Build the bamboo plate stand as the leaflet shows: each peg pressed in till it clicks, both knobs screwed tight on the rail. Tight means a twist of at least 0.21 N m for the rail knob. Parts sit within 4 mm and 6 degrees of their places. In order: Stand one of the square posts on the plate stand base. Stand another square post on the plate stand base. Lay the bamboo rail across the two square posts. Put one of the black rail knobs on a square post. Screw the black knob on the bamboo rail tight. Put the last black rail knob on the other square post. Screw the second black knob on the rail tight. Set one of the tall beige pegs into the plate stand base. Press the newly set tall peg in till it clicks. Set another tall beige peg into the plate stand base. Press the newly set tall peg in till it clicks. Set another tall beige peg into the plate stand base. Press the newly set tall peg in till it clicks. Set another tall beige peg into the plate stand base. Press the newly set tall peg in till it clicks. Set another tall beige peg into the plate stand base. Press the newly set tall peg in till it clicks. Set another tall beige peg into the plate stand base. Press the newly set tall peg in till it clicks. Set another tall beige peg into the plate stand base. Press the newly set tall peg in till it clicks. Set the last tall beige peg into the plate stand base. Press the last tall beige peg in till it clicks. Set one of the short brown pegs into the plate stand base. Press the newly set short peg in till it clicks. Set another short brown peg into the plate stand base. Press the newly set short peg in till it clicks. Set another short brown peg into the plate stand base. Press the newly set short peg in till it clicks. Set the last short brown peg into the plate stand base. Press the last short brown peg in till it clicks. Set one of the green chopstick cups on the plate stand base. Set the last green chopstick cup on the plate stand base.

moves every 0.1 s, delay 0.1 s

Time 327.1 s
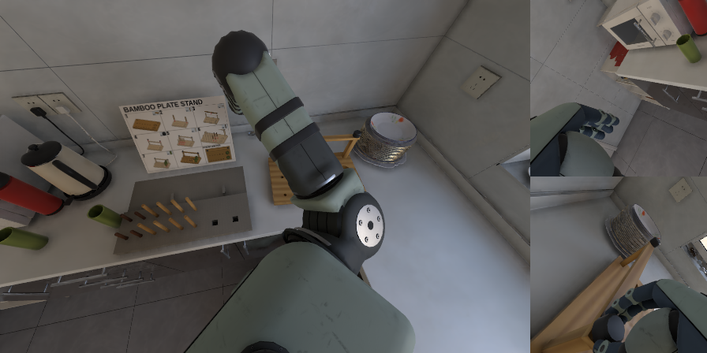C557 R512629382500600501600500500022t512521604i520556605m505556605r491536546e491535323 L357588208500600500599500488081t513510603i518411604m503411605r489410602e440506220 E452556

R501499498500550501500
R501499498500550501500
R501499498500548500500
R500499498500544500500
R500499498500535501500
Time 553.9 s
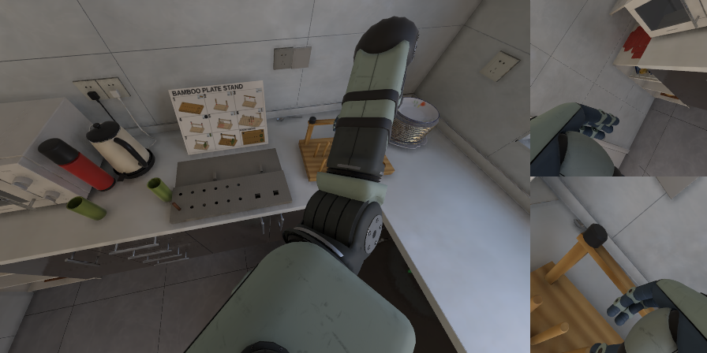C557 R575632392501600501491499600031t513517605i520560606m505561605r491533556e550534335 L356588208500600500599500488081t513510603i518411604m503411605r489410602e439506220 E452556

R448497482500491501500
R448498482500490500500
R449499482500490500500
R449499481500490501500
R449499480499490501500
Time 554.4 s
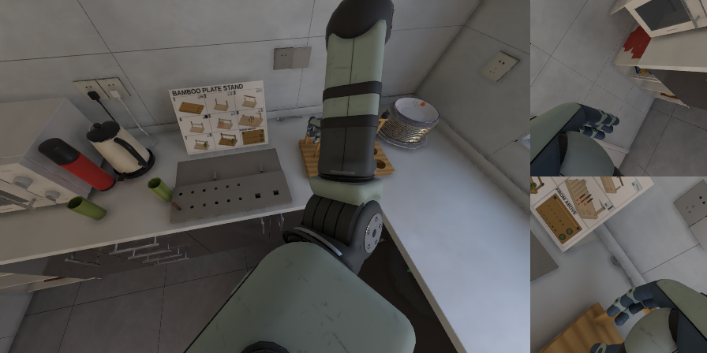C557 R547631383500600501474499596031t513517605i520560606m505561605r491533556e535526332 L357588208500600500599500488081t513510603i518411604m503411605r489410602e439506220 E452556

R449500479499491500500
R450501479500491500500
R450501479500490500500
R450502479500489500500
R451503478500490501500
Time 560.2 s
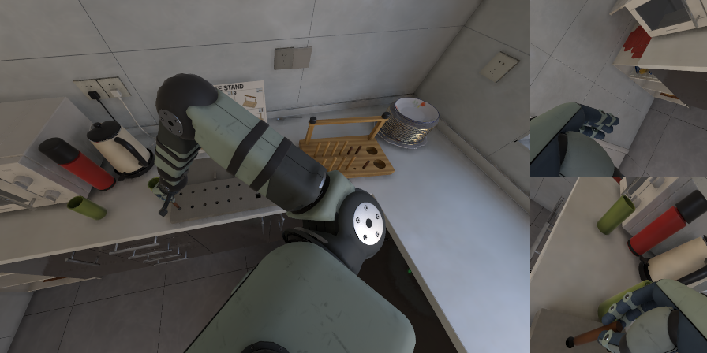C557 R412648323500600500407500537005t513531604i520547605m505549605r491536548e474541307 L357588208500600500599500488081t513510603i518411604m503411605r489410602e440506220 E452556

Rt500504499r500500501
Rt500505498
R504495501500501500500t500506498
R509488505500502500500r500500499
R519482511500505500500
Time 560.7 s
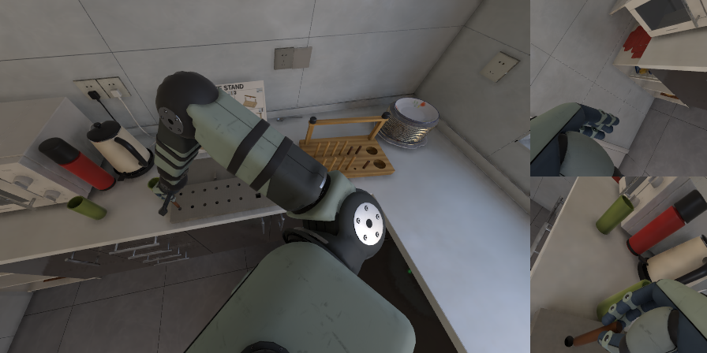C557 R413647324500600500407500538005t513531604i520547605m505549605r491536549e474541307 L357588208500600500599500488081t513510603i518411604m503411605r489410602e440506220 E452556

R530480518500508500500
R538480524500510500500
R543482526500511500500
R546483527500511500500
R548484527500511500500
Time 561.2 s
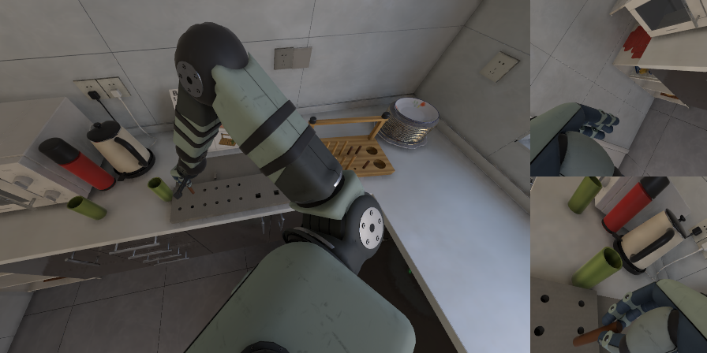C557 R431637335500600500415500553005t513531604i520547605m505549605r491536548e484529310 L357588208500600500599500488081t513510603i518411604m503411605r489410602e440506220 E452556

R548486526500511500500
R549488526500510499500
R549488525500510499500
R549489524500509500500
R551490523500509500500
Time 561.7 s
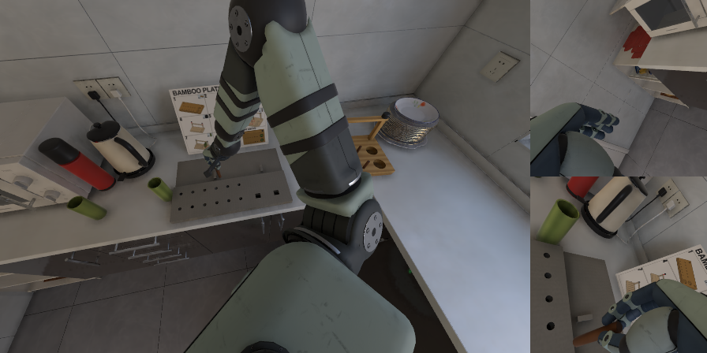C557 R458630349500600500427500568005t513531604i520547605m505549605r491536548e501520316 L357588208500600500599500488081t513510603i518411604m503411605r489410602e440506220 E452556

R551491522500509500500
R551491521500509499500
R551491520500508499500
R552491518501508500500
R553492517501509500500
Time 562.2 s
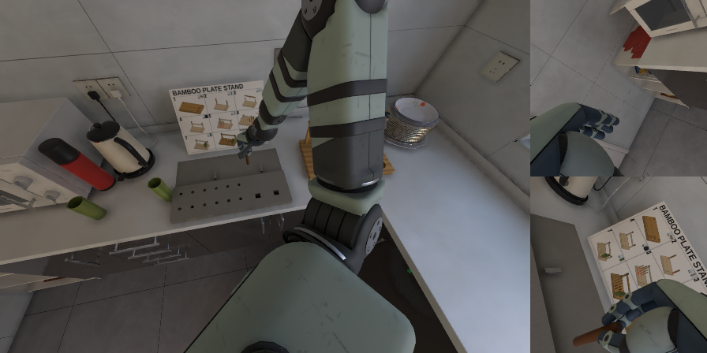C557 R485625361500600500439500579005t513531604i520547605m505549605r491536548e522515320 L357588208500600500599500488081t513510603i518411604m503411605r489410602e440506220 E452556

R554493516500509500500e528495496
R553493514499508500500m500496498e512494493
R553493512500508499500e500495493
R554493511501508499500e495497496
R554493509500508500500e494500501
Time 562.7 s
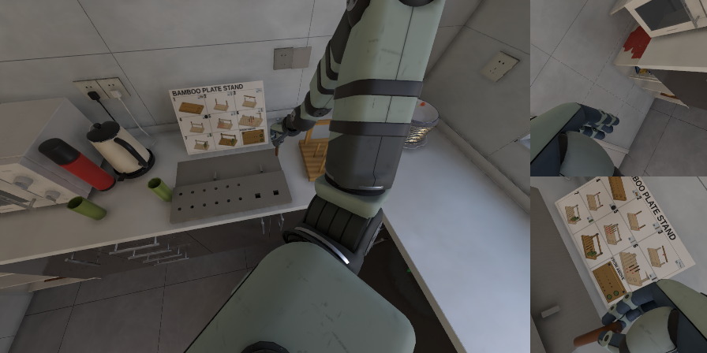C557 R514622369500600500452500588004t513531604i520547605m505549605r491536548e534512317 L357588208500600500599500488081t513510603i518411604m503411605r489410602e439506220 E452556

R555494508500508500500t500505499m500497499e494504506
R556494507500509500500t500503499i499498499m501498499r500500501e495507509
R556495506500509500500e496510513
R556495504500509500500t500504499r500499502e503511514
R556495502501509500500e509512514
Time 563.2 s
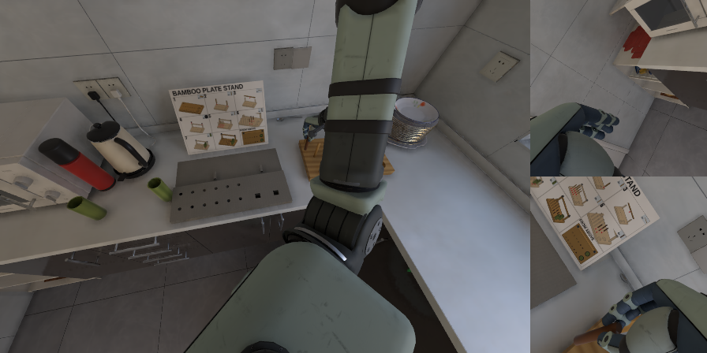C557 R544619373500600499467500594005t512530604i520547605m506549605r491536549e532515320 L357588208500600500599500488081t513510603i518411604m503411605r489410602e439506220 E452556

R555495500501509500500e517510511
R556496499500510500500e520511510
R555497498500510500500e520513510
R557497497500511499500e523513508
R555499497500511500500e523516510
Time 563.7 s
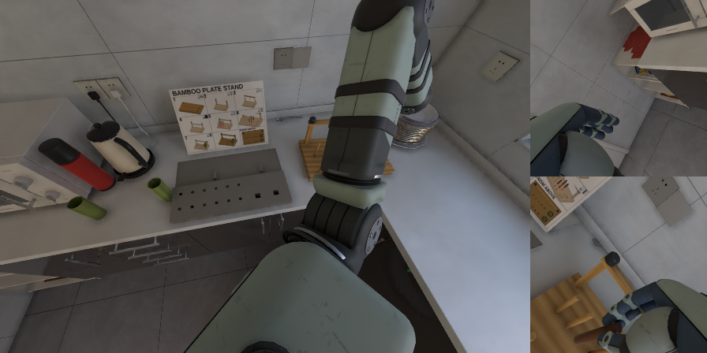C557 R575617373500600500485500599005t512530604i520547605m506549605r491535550e542521327 L357588208500600500599500488081t513510603i518411604m503411605r489410602e439506220 E452556

R555501496501512500500e525519510
R551506495501511500500e523522511
R544512494500510500500e522523509
R533520495500508499500
R516527497
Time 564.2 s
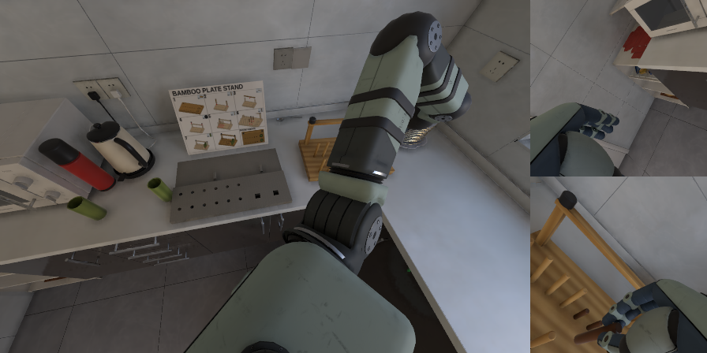C557 R602622371500600499505501600005t512530604i520547605m506549605r491535550e555532332 L357588208500600500599500488081t513510603i518411604m503411605r489410602e439506220 E452556

R505534498t501505499m499497499
R501539499500501500500
R500536499
R500527499i500498500
R500516498
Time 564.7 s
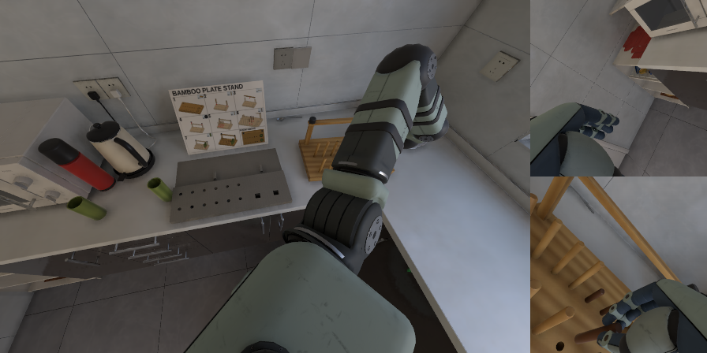C557 R604640371500600499507501600005t513530605i520547605m505549605r491535550e563543334 L356588208500600500599500488081t513510603i518411604m503411605r489410602e439506220 E452556

hold
hold
hold
R500499499
hold
hold
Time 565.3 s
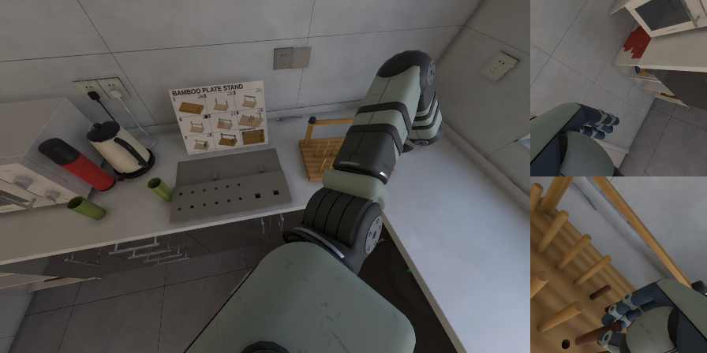C557 R604643371500600500507500600005t513530605i520547605m505549605r491535550e565545335 L356588208500600500599500488081t513510603i518411604m503411605r489410602e439506220 E452556

R499499498
hold
hold
R500499498
hold
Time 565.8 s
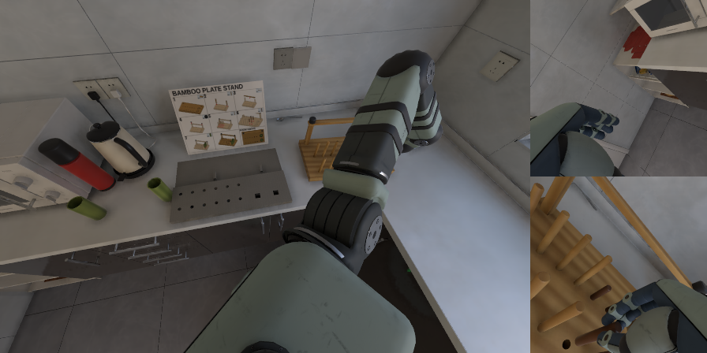C557 R604643371500600500507500600005t513530605i520547605m505549605r491535550e565545335 L356588208500600500599500488081t513510603i518411604m503411605r489410602e439506220 E452556

R500501498
R499506499
R499512499
R500513499
R500510499
R500505499
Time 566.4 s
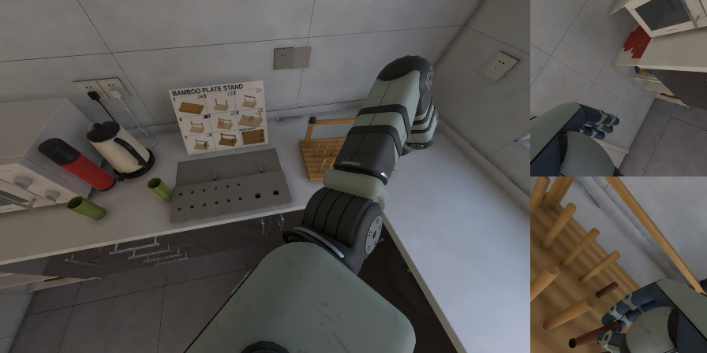C557 R604648371500600499507501600005t513530605i520547605m505549605r491535550e567548335 L356588208500600500599500488081t513510603i518411604m503411605r489410602e439506220 E452556

hold
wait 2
R500499499
hold
R500501499
R500502498
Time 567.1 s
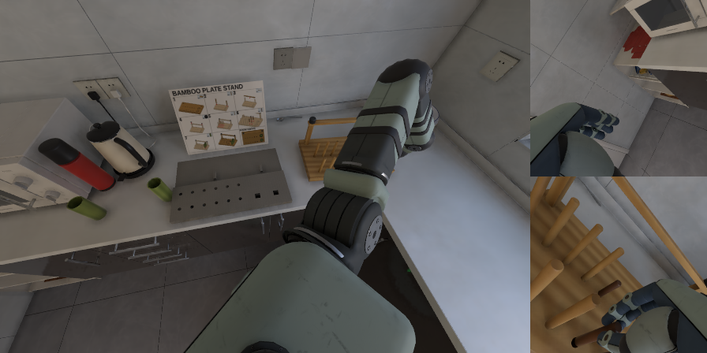C557 R604649371500600500507500600005t513530605i520547605m505549605r491535550e567549335 L356588208500600500599500488081t513510603i518411604m503411605r489410602e439506220 E452556

R500502498
R500502499
R500503499
R500503498
R500503498
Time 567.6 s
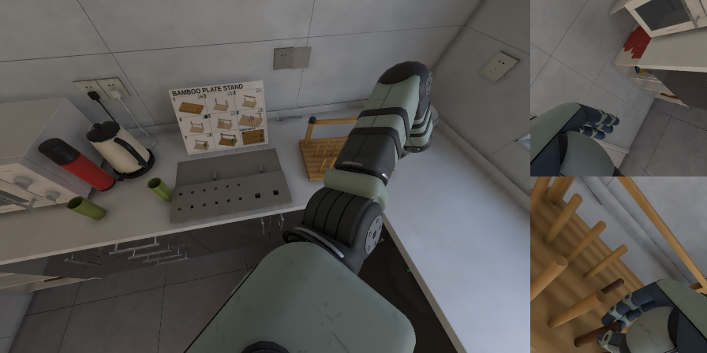C557 R604651371500600499507501600005t513530605i520547605m505549605r491535550e568550335 L356588208500600500599500488081t513510603i518411604m503411605r489410602e439506220 E452556

R500504497
hold
Rt499505498
hold
hold
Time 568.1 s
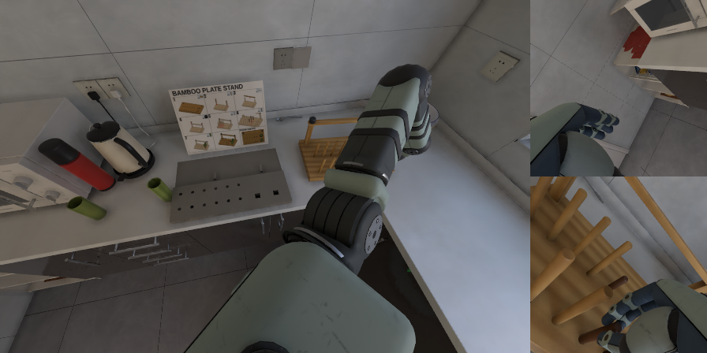C557 R604653370500600500507500600005t513530605i520547605m505549605r491535550e568551335 L356588208500600500599500488081t513510603i518411604m503411605r489410602e439506220 E452556

R500500499t500504499m500498499
R500501499t500503499i499499499m500499499
Rt500501500i500499500m500499500
Rt500499500i500501500m500500501
Rm500501500
Rt500499500i500502500
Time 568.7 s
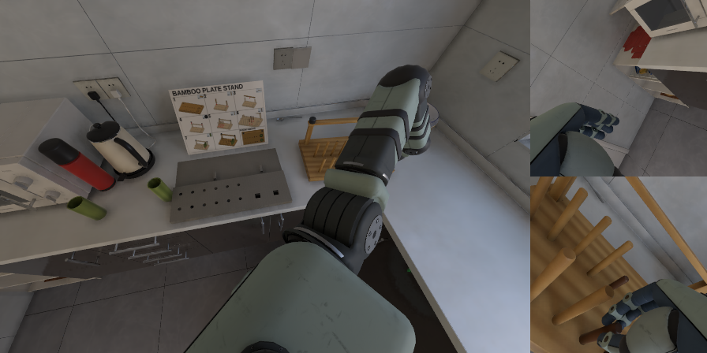C557 R604653370500600500507500600007t512529605i520547605m505549605r491535550e569551335 L356588208500600500599500488081t513510603i518411604m503411605r489410602e439506220 E452556

Rt500499500m500502500
Rt500497500i500504500m500504500
Rt500494500i500508500m500507500r500500502
Rt500491500i500510500m500509500r500499503
Rt501491500i500510500m500509500r500499504
Rr500499503
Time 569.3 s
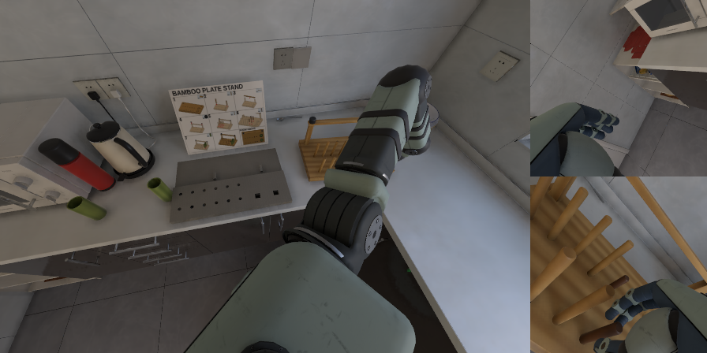C557 R604653370500600500507500600024t512522605i520557605m505558605r492534552e569551335 L356588208500600500599500488081t513510603i518411604m503411605r489410602e439506220 E452556

Rr500500502
Rt500498500
Rr500500501
hold
R500498498
R500497498
R500493499
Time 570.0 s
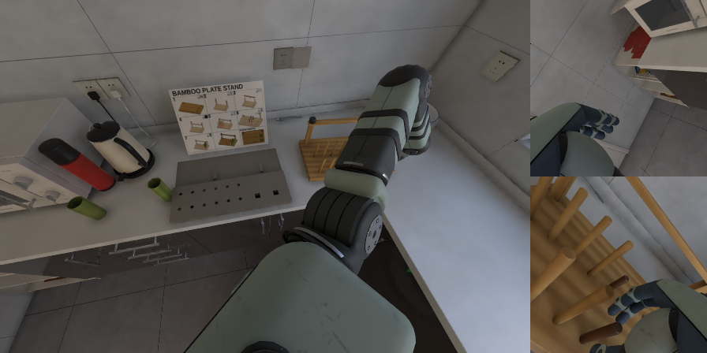C557 R604653370500600500507500600033t513517605i520562605m505562605r492534555e569551335 L356588208500600500599500488081t513510603i518411604m503411605r489410602e439506220 E452556

R500488500
R501483504
R502482509
R502486513
R502492514
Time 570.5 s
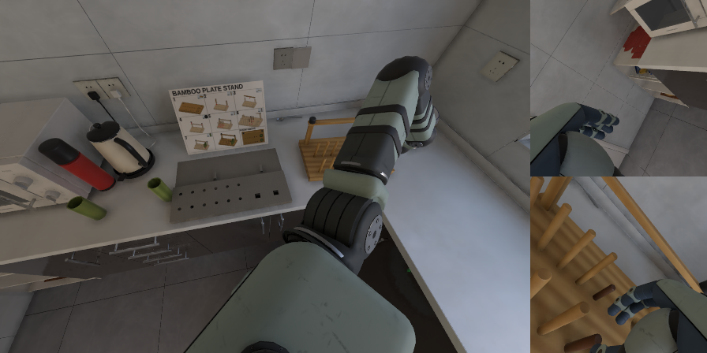C557 R604646374500600500507500600033t513516605i520562605m505562605r492534555e566548335 L356588208500600500599500488081t513510603i518411604m503411605r489410602e439506220 E452556

R502497508
hold
hold
R499499498
R499500499
